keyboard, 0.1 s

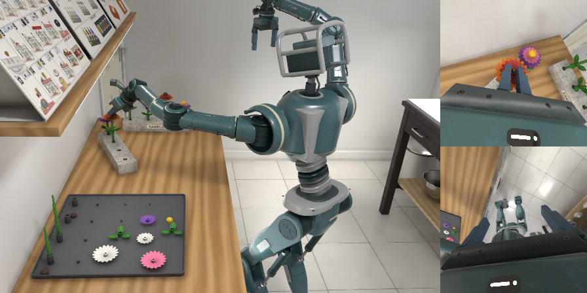R 208 415 1832, 0 100 0, 75 0 66, 110. L -446 705 1705, -64 70 33, 46 0 89, 12. Base. Camera 899, 2 45 89, 100 -4 0

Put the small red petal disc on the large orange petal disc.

L> z15
